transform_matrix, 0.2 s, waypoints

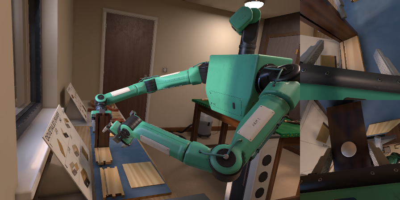R 698 -246 129, 0 82 -58, -100 0 0, 75. L 650 -137 129, 20 -80 -57, -76 24 -60, 110. Base. Camera 805 760 506, -33 -92 -19, -94 32 9
right matrix: -0.002 -1.000 0.000 0.698 -0.579 0.001 0.815 -0.246 -0.815 0.002 -0.579 0.129; gripper: 0.075
left matrix: -0.617 -0.761 0.202 0.650 -0.555 0.238 -0.797 -0.137 0.559 -0.604 -0.569 0.129; gripper: 0.110
base: 0.000 0.000 0.000

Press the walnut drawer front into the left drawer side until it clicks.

right matrix: 0.002 -1.000 0.003 0.698 -0.574 0.001 0.819 -0.245 -0.819 -0.004 -0.574 0.130; gripper: 0.066
left matrix: -0.617 -0.761 0.202 0.650 -0.554 0.238 -0.798 -0.137 0.559 -0.604 -0.568 0.129
